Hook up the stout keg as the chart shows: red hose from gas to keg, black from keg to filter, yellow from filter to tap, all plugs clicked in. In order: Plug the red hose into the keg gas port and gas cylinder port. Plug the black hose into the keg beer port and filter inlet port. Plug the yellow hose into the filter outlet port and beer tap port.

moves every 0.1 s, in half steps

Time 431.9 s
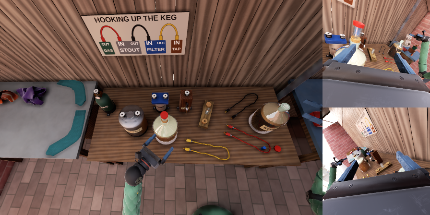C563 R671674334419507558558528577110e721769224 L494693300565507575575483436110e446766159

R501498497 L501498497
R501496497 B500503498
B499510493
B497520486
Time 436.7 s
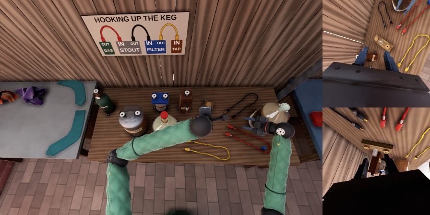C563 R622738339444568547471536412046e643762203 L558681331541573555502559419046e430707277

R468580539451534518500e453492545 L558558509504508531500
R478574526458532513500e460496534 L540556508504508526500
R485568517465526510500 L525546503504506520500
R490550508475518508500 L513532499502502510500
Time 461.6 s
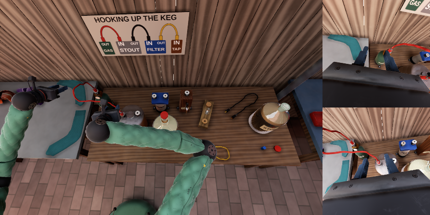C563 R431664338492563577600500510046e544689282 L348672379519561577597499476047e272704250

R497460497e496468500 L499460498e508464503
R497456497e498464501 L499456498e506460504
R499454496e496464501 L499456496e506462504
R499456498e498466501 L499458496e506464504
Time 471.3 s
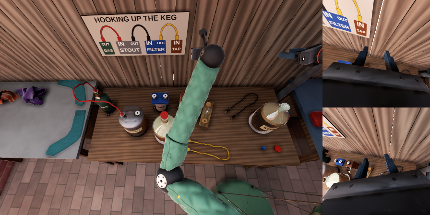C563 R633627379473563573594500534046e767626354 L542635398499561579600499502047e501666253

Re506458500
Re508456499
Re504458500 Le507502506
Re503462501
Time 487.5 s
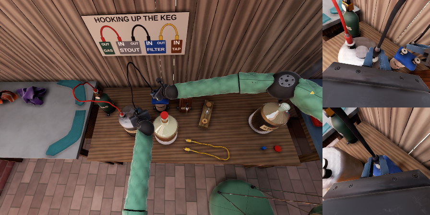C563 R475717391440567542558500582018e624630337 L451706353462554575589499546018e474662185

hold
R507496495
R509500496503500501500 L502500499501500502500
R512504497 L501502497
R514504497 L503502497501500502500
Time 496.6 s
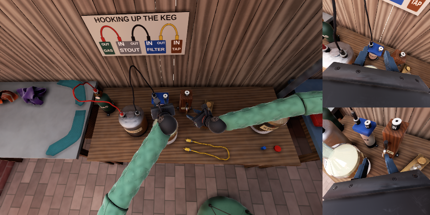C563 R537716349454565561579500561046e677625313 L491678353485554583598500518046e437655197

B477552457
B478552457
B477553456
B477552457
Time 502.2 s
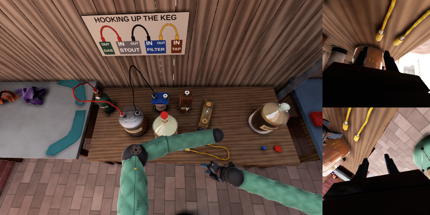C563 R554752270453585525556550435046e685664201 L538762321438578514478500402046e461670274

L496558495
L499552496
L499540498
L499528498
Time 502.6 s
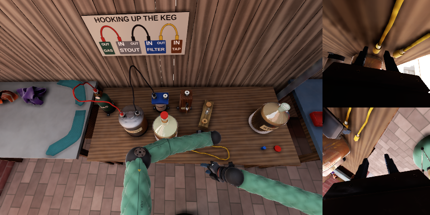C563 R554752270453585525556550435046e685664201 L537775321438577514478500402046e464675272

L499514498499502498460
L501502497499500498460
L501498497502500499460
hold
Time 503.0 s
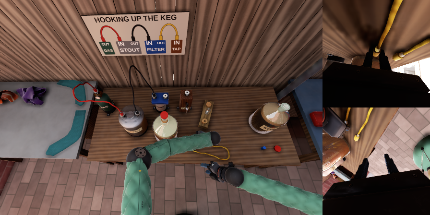C563 R554752270453585525556550435046e685664201 L537776320439578514477500403018e465676272

R499498498499500503500 L500494500500500500500
R499498498495504504500 L501478502
R496498500490506506500 L500456506
R488498507482510509500e483498518 L503434524
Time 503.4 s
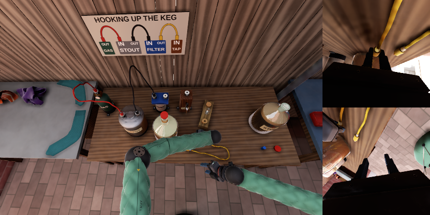C563 R553752271450584521552548430046e685664201 L537770322439578514478500403018e464673273

R478500520475514512500e472502526 L507418545502498499500
R469506536471516514500e459512532 L513416559503498497500
R463510547469518515500e447524534 L515414569503498497500
R460510557469518515500e438532534 L519416568504498499500
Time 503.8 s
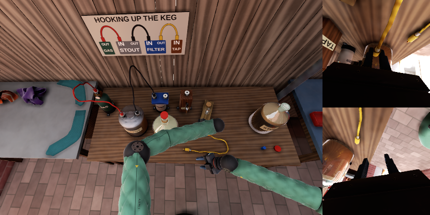C563 R547754280444582509538536414046e678666207 L540752336440579515479502402018e464664277

R458510567467518515500 L524412564506498498500
R457504576467516513500 L528408553507498495500
R459498575468516511500 L525410542507498495500
R463494569468516511500 L524414527505498496500
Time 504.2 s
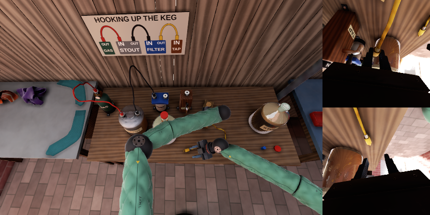C563 R537756297436577496524515404046e662673215 L545733348443580517481507402018e468655281

R471496557471514509500 L519428514
R483504537479510506500 L515450505502498499500
R492510518486508503500 L508474499
R500506504492504501500
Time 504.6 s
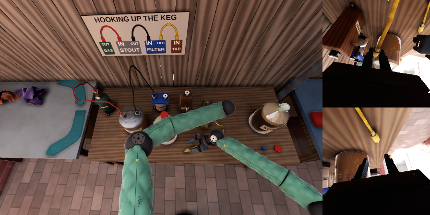C563 R534758304433573489516500401046e651677219 L548725349443580517482508402018e469650282

R500498500 L503494497
hold
L501496497
hold
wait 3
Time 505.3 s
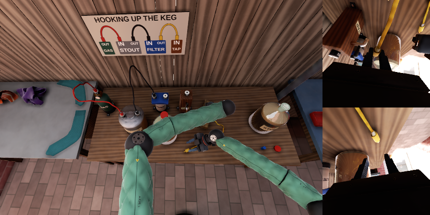C563 R533758304433573489516500401046e650677219 L548725349443580517482508402018e469650282

R501514491502490499500
R500536485501482497500
R498552486499482498500
R500560489500484500500
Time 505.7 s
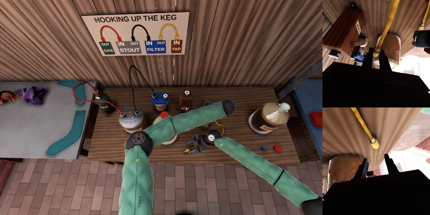C563 R533765303435574482526500404046e645680220 L548725349443580517482508402018e469650282

R501552493502490499500
R502542495
R500526496
R501516497500500500460
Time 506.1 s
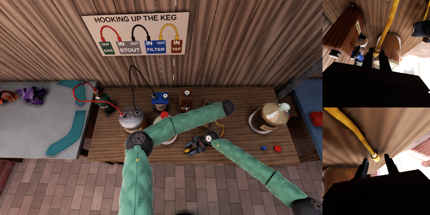C563 R533775302436574479531500405046e639685219 L548725349443580517482508402018e469650282

R504504499500500500460
R501498497500500500460
R501496497502500499479
R501494497 L501494497502500499500
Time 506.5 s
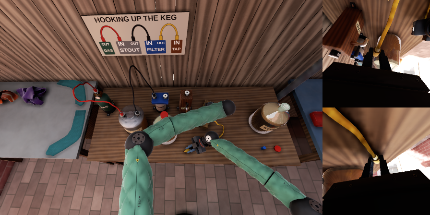C563 R533776302436574479531500405018e639686219 L548725349443580517482508402018e469650282

R502482499508496499500 L501478497507496495500
R503466501516492498500 L499458498513492488500e488502498
R505442507528488495500 L494434500521486478500
R507422512538482493500 L486420502529480471500
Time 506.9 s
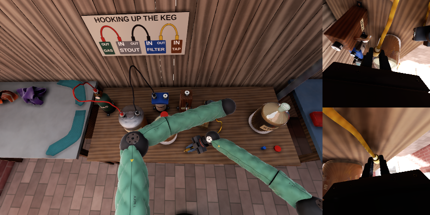C563 R534770303438577485536511408018e644681220 L547717349449583522489519402018e462648282

R511412522543478494500 L476412503532478468500
R512408530544476491500 L467414505533476465500
R514410535545476488500 L461420509532474461500
R515412542545476488500 L453426512529474460500
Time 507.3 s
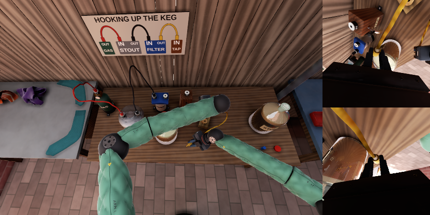C563 R536750310445584502553537424018e653666223 L540699351467587536515542411018e443644279

R515412548544476486500 L448434517527476461500
R515412552543476485500 L445438518525476460500
R512412556543476483500 L442442521524476458500
R511416558542476481500 L441448526523476456500
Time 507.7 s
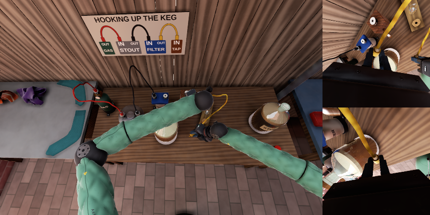C563 R539734320452586519569550447018e656652228 L529687355484587547542549424018e422643271

R508418563540476477500 L443454530521478457500
R508416572542476476500 L440460533519478456500
R504420578540476475500e461444531 L441468537517478456500
R501424582539476473500e451448533 L444476542517480456500
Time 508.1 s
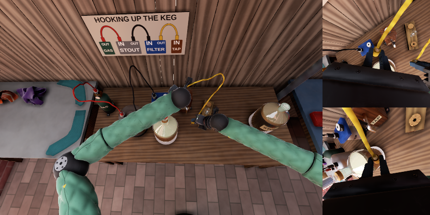C563 R540715338462584539586548481018e653638233 L515677364505580560572539443018e406644261

R497426590540476471500e439452536 L444486548516482455500
R493434594538478472500e428462536 L449500549513484458500
R489442601536480471500 L455516553510486461500
R486450605534480471500 L460534555509488464500
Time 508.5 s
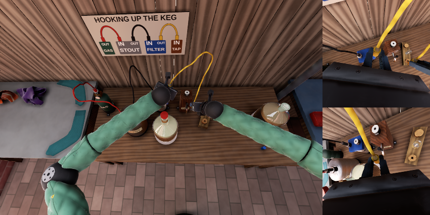C563 R539701359472578556595528509018e641626240 L503677375521570569588517456018e397647253

R484466606530482473500 L469558556507490469500
R484484599527486476500 L477578550505492476500
R484506584522490480500 L487598542505494485500e532552504
R486522566516494485500 L493608531503496490500e538550508
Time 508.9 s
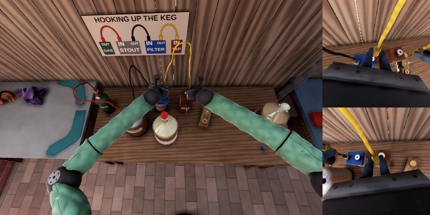C563 R534698382478570567597507524018e621626245 L497695387529562573592502462018e398656250

R490530541511496491500 L499600518502498495500e538548508
R497532519509496494500 L502590506e536544509
R501526502 L502560499
R503516497502500499500 L503536497
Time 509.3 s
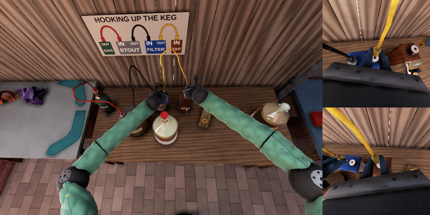C563 R533705389479567571596501527018e612632246 L496714391530561574593500463018e402663250

R500508494 L503516497
hold
hold
hold
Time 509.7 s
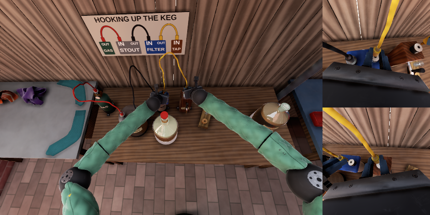C563 R533706389480567571596500527018e610633246 L496717391530561574593500463018e403665250

R501496493
hold
hold
R503496492 L502498495
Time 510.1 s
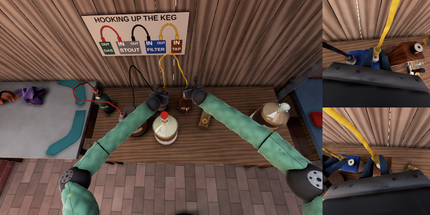C563 R533706389480567571596500527018e610633246 L496717391530561574593500463018e403665250

R505500491 L505502496502500499500
R508502493 L505502496
R508504493502500499500 L505502496502500499500
R508502493 L505502496
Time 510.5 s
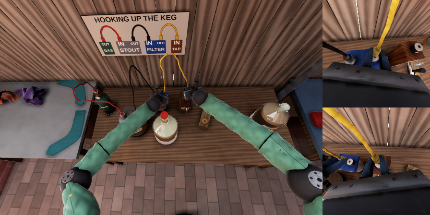C563 R534708389480567571596500527018e611633246 L497718391530560574593500463018e403666250

R507502491 L507504495502500499500
R508502493501500502500 L505504496
R504506494 L503506497
R501506493 L503506497
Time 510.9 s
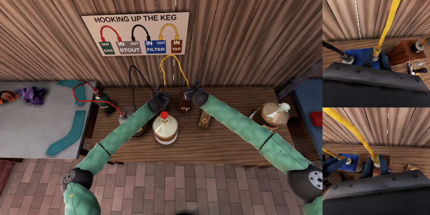C563 R535710389479567571596501527018e612635245 L497720390530559575593500463018e404667249

R501506493 L502508495
R501506493 L502508495
R501506493 L503508497
R501508493 L503510497
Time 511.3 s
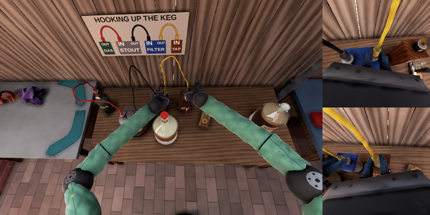C563 R535711388479566572596500527018e612636245 L497722390530559575593500463018e404668249

R501512493 L503512497
R501516493 L503516497
R501516493 L503516497
R501516493 L503518497
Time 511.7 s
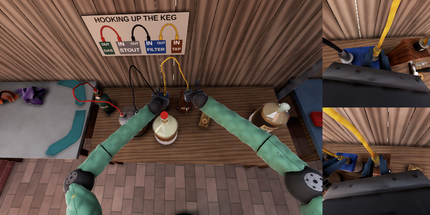C563 R535713388479566572596501527018e611638245 L497723390530558576593500463018e405670249

R501520493 L504522499
R501524493 L504526499
R501528493 L504530499
R501526493 L503526497
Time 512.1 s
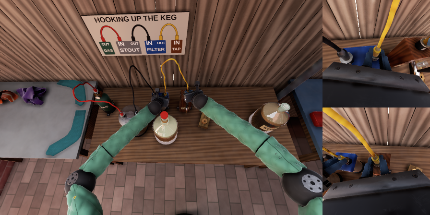C563 R535714388479565573596501527018e610639245 L497724390530557576593500463018e406671249

R501530493 L503532497
R503506501498500501500 L502500499500500500500
R503506501498500501500 L502500499496500501500
R504506500
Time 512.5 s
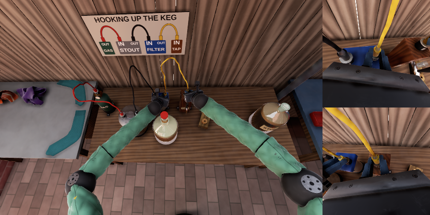C563 R535714389478565573596501528018e610640245 L497724390531558576593500463018e406671249

hold
hold
hold
R504502500 L503498497496500501500
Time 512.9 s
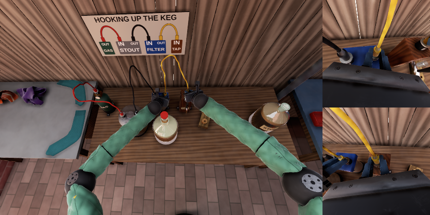C563 R535714389478565573596501528018e610639245 L497724390530558576593500463018e405671249

R504500500 L503496497
L503494497
hold
hold
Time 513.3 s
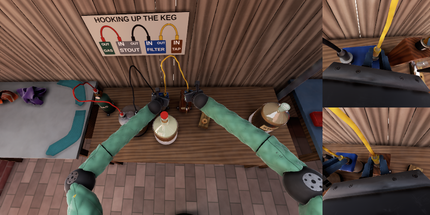C563 R535714389478565572596501528018e611639245 L497724390530559575593500463018e405670249

hold
hold
R504496494500500500500
hold
hold
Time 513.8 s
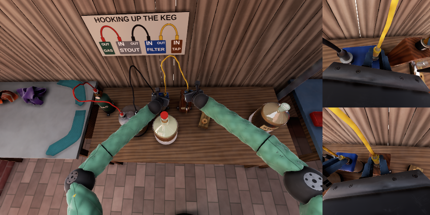C563 R535714389478565572596502528018e612639245 L497724390530559575593500463018e405670249

hold
R503492492500500500500
hold
hold
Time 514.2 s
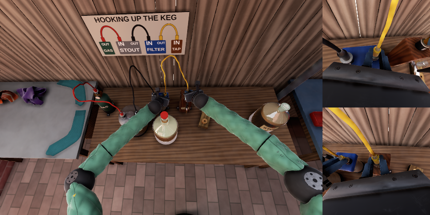C563 R535714389477565572596502528018e612638245 L497724390530559575593500463018e405670249

hold
R503492490
hold
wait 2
R503492490500500500528 L503494497500500500528
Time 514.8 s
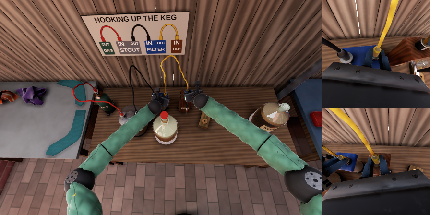C563 R535714389478565572596502528018e612638245 L497724390530559575593500463018e405670249

hold
hold
hold
R501496493 L500496496
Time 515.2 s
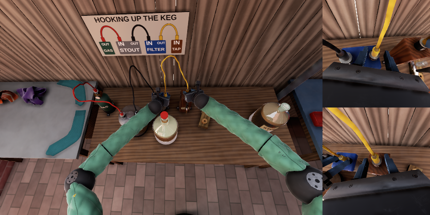C563 R535713388477565572596502528046e613638245 L498724390530559575593500463046e405670249

R504492488501502497500 L494486485
R507482480 L487472468
R510466459 L479448448
R512452439 L473426433
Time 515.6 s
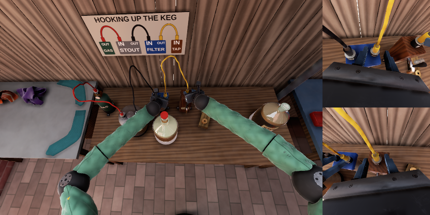C563 R536710385479565573596500527046e619635244 L495719384530559575593500463046e398667245

R510446429 L469406433
R502452426 L470392441e451444479
R493464429 L477386460e464444491
R486472434e518488497 L485378478e478450500
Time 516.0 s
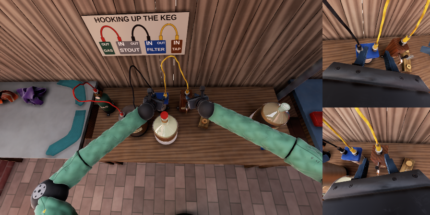C563 R537700369479565573596500527046e635628242 L488696372530559575593500463046e385654238

R480484445e502496499 L501394491e496468510
R478488455e493502503 L513404499
R484492470e488506503 L525434498
R491492482e484506504 L527462498
